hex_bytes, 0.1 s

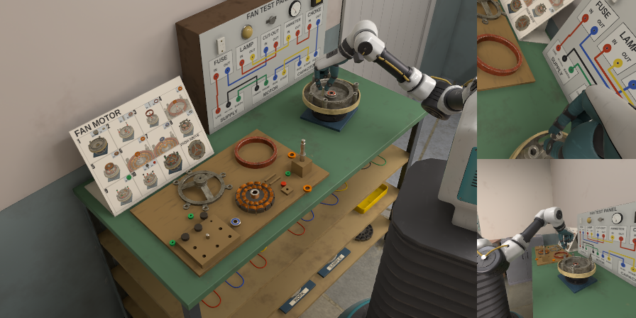R 249 919 1371, -5 100 1, -99 -5 15, 0, tips 16 37 124, 16 56 126, 7 45 63, -10 43 56, -22 42 50. Base. Camera 1098, -3 67 74, 100 4 0

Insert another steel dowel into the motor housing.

8048027FF800800800FFF8008008008008008008008008008008008008008008007DD7487A0
